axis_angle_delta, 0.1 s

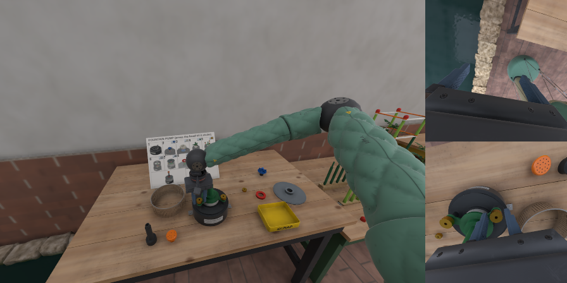R 631 -64 118, 0 0 -100, -6 100 0, 36. L 387 578 342, 0 0 -100, 0 -100 0, 110. Base. Camera 149 -16 641, 88 -19 -44, -21 -98 0

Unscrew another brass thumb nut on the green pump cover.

right position: 0.0 0.0 0.0; rotation: 0.00 0.00 -1.00 26.5
left position: 0.0 0.0 0.0; rotation: 0.60 -0.80 0.02 0.1
base: 0.0 0.0 0.0
